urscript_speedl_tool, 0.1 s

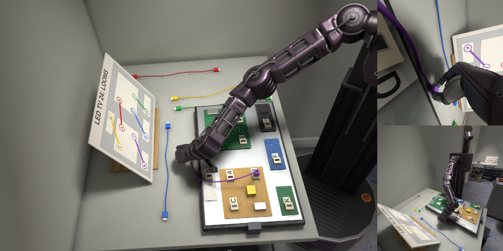R -65 1023 673, 9 82 57, -97 21 -14, 5, tips 11 24 104, 14 45 105, 5 36 61, -8 33 54, -18 33 49. Base. Camera 1040, -5 78 63, 100 6 0

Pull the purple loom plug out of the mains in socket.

speedl(in_tool([0.000, 0.000, 0.000, 0.00, 0.00, 0.00]), a=5)
rq_move(255)
set_thumb([-0.002, 0.013, -0.005])
set_index([0.001, -0.016, -0.003])
set_middle([0.000, 0.001, -0.013])
set_ring([0.000, 0.000, 0.000])
set_little([0.000, 0.000, 0.000])
set_base([0.000, 0.000, 0.00])
